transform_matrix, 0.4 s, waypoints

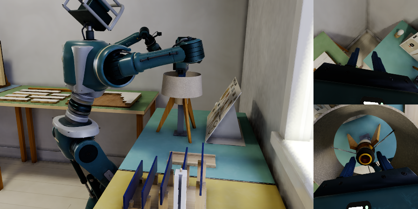R 426 -196 264, 0 0 -100, -77 -64 0, 62. L 621 252 348, 63 -1 -78, -19 -97 -15, 38. Base. Camera -495 -1278 553, 56 79 -27, 82 -58 1
right matrix: 0.642 -0.767 0.000 0.426 -0.767 -0.642 -0.003 -0.196 0.002 0.002 -1.000 0.264; gripper: 0.062
left matrix: 0.752 -0.193 0.630 0.621 -0.243 -0.970 -0.007 0.252 0.613 -0.148 -0.776 0.348; gripper: 0.038
base: 0.000 0.000 0.000

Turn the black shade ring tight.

right matrix: 1.000 0.009 0.002 0.426 0.009 -1.000 -0.003 -0.196 0.002 0.003 -1.000 0.264
left matrix: 0.753 -0.194 0.629 0.622 -0.243 -0.970 -0.008 0.252 0.611 -0.146 -0.778 0.349
